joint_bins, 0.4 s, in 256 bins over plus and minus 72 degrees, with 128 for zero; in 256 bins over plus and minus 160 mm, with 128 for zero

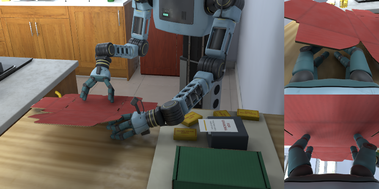R joints 1 6 -14 109 18 -67 -110, 518 -97 33, 58 36 -73, -57 82 -4, 107, tips 18 -61 132, 19 62 131, -19 61 131, -19 -61 131. L joints 25 5 7 59 73 -60 -1, 638 144 30, 59 -74 -33, -80 -59 -9, 13, tips 18 15 131, 19 -14 131, -19 -14 131, -19 15 131. Torso joints 756. Base. Camera 1214 876 616, -63 -64 -44, -70 72 -3

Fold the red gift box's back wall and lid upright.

114 137 132 124 165 170 105 240 128 128 128 128 128 128 128 128 128 128 128 128 129 128 128 127 128 128 128 31 128 128 128 128 128 128 128 128 128 128 128 128 128 128 128 128
